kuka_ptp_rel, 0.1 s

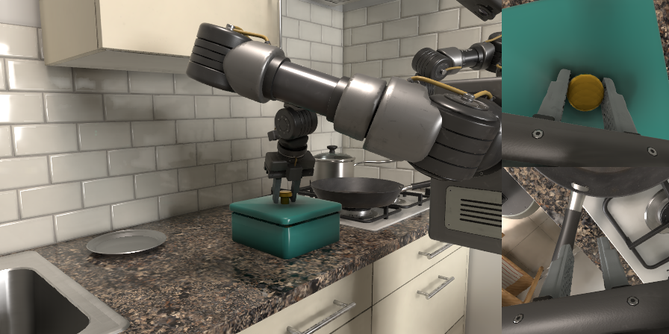R joints 141 48 -124 127 -76 30 -84, 410 -336 176, 0 0 -100, 92 -39 0, 28. L joints 114 29 -104 123 -67 -6 -23, 517 134 114, 37 -19 -91, -46 -89 0, 34. Torso joints 709. Camera -179 844 324, 75 -65 -13, -66 -75 -2

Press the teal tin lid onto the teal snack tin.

L: PTP_REL {A1 -0.57, A2 -0.08, A3 -0.19, A4 0.02, A5 0.13, A6 -0.69, A7 -0.05}
L: GRIP(0.0)
